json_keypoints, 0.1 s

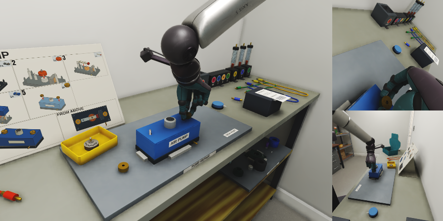R 522 157 98, 0 1 -100, 56 -83 0, 18, tips 15 30 124, 24 61 125, 6 65 125, -10 41 61, -22 40 55. Camera 72 455 369, 80 -41 -45, -43 -90 5
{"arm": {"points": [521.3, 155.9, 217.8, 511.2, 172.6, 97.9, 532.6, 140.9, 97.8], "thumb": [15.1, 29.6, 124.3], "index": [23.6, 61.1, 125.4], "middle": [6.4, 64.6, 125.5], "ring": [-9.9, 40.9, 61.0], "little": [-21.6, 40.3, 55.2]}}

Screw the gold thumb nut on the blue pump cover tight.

{"arm": {"points": [520.2, 155.4, 218.0, 520.7, 166.7, 98.0, 519.4, 143.4, 98.1], "thumb": [15.7, 33.1, 123.6], "index": [23.6, 60.6, 125.3], "middle": [6.2, 63.3, 124.6], "ring": [-10.0, 40.4, 61.5], "little": [-20.4, 40.0, 55.5]}}
